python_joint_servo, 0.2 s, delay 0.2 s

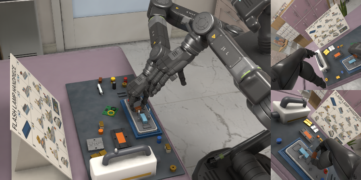R joints 126 45 -108 121 62 -65 74, 536 -124 73, 0 0 -100, 98 20 0, 10, tips 15 30 124, 15 66 125, 7 44 63, -10 41 57, -22 41 52. L joints 138 28 -80 103 86 -98 74, 518 61 303, 0 0 -100, -100 0 0, 96, tips 15 12 123, 21 -106 124, 4 -106 125, -13 -107 122, -28 -104 102. Torso joints 98. Camera 922 867 950, -28 -75 -60, -94 33 3
right.servo_j([2.197, 0.781, -1.882, 2.120, 1.087, -1.133, 1.287])
right.gripper.move(0.010)
right.move_thumb(0.015, 0.030, 0.124)
right.move_index(0.015, 0.066, 0.125)
right.move_middle(0.007, 0.044, 0.063)
right.move_ring(-0.010, 0.041, 0.057)
right.move_little(-0.022, 0.041, 0.052)
left.servo_j([2.413, 0.488, -1.398, 1.799, 1.495, -1.709, 1.297])
left.gripper.move(0.096)
left.move_thumb(0.015, 0.012, 0.123)
left.move_index(0.021, -0.106, 0.124)
left.move_middle(0.004, -0.106, 0.125)
left.move_ring(-0.013, -0.107, 0.122)
left.move_little(-0.028, -0.104, 0.102)
torso.move(0.098)

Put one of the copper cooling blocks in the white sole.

right.servo_j([2.191, 0.718, -1.884, 2.172, 1.037, -1.319, 1.605])
right.gripper.move(0.000)
right.move_thumb(0.016, 0.044, 0.120)
right.move_index(0.017, 0.053, 0.121)
right.move_middle(0.007, 0.045, 0.063)
right.move_ring(-0.011, 0.042, 0.056)
right.move_little(-0.022, 0.042, 0.051)
left.servo_j([2.419, 0.487, -1.395, 1.798, 1.498, -1.713, 1.297])
torso.move(0.097)
